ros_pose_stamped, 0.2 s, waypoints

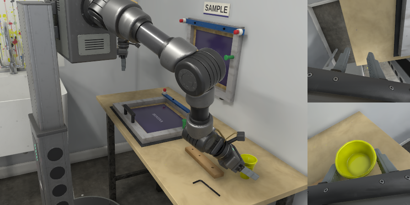R 441 -611 29, 72 -39 -58, -48 -88 0, 70. L 400 341 171, 0 0 -100, -50 -87 0, 40. Base. Camera -286 -1127 602, 49 79 -37, 86 -51 3
right_pose: {position: {x: 0.4406, y: -0.6109, z: 0.0286}, orientation: {x: 0.860, y: -0.220, z: 0.446, w: 0.115}}
right_gripper: {position: 0.0699}
left_pose: {position: {x: 0.4001, y: 0.3405, z: 0.1705}, orientation: {x: -0.966, y: 0.260, z: -0.001, w: 0.002}}
left_gripper: {position: 0.0403}
base: {forward: 0.0000, left: 0.0000, turn_left: 0.000}

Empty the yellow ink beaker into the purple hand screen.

right_pose: {position: {x: 0.4407, y: -0.6110, z: 0.0284}, orientation: {x: 0.859, y: -0.221, z: 0.447, w: 0.115}}
right_gripper: {position: 0.0659}
left_pose: {position: {x: 0.4000, y: 0.3406, z: 0.1706}, orientation: {x: -0.966, y: 0.260, z: -0.001, w: 0.002}}
